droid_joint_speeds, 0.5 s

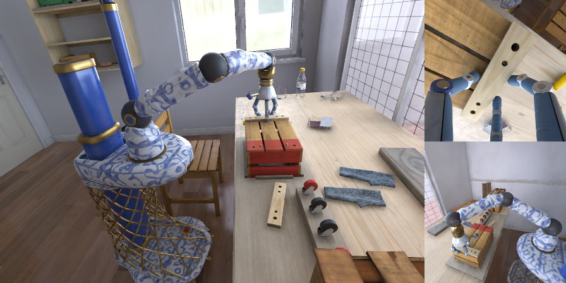R joints -8 62 67 72 -56 81 -33, 493 362 912, 0 -2 -100, -24 97 -2, 53, tips 0 -41 147, 26 19 145, -25 19 145. Torso joints 493. Base. Camera 620 -635 1333, -34 81 -48, 94 33 -10

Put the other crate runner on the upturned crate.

[-0.01, -0.05, 0.02, -0.05, 0.04, 0.07, -0.05, 0.53, 0.000, 0.004, 0.000, 0.010, 0.000, 0.002, -0.007, 0.000, 0.002, 0.000, 0.000, 0.000, 0.000]
